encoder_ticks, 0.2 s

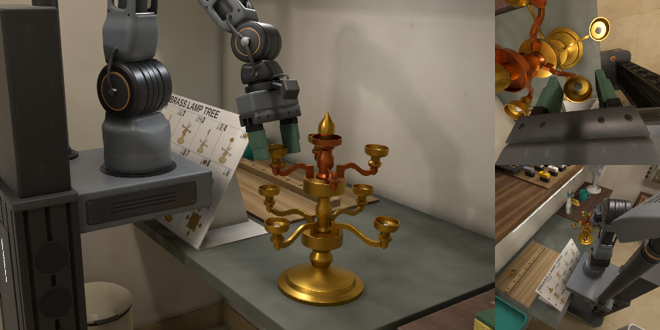R joints 66 -3 137 -9 30 -148, 186 -316 264, 4 -29 -96, -100 1 -5, 54. Torso joints 575. Base. Camera -419 -1150 533, 53 80 -28, 84 -55 1
2796,2018,3607,1943,2386,369,54,575,0,0,2048

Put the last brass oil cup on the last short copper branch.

2791,1988,3606,1948,2417,367,54,575,0,0,2048
